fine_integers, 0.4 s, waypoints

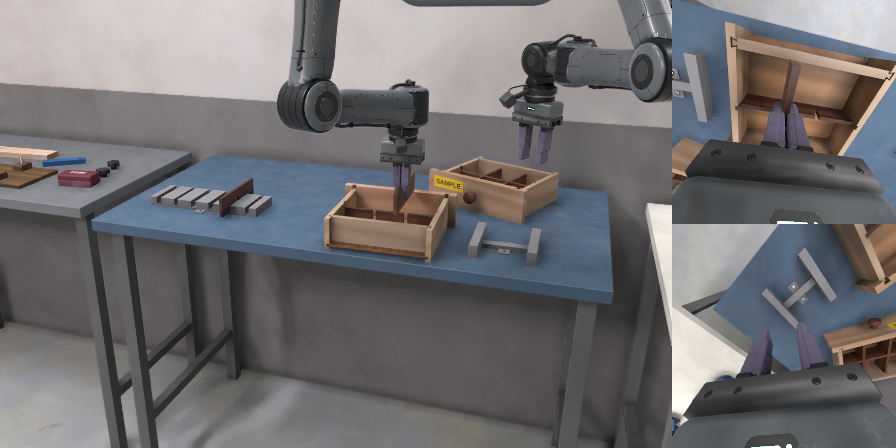R 157 -195 237, 1 0 -100, 79 61 1, 36. L 233 82 133, -1 0 -100, 33 94 -1, 7. Base. Camera -1285 261 654, 93 -2 -37, -2 -100 -1
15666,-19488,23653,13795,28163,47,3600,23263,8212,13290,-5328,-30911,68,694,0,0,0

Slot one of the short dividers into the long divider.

15644,-19513,23669,13797,28162,48,3600,23425,8021,12813,-5355,-31008,-41,4,-2,2,0
